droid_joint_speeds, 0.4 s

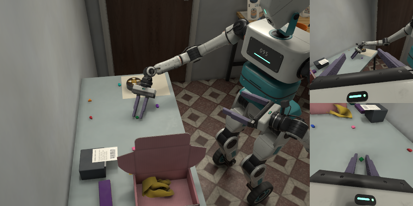R joints 41 33 -29 56 -98 52 -55, 685 -276 19, 58 51 -64, 66 -75 0, 31. L joints 11 31 12 123 -74 77 -37, 409 129 318, 27 -96 -12, -96 -27 6, 128. Torso joints 378. Base. Camera 1121 713 1085, -36 -65 -67, -88 48 0

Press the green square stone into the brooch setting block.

[0.01, -0.03, 0.00, -0.07, 0.02, -0.02, -0.06, 0.76, 0.01, 0.00, -0.01, -0.01, 0.00, 0.00, 0.00, 0.00, 0.000, 0.000, 0.000, 0.000]
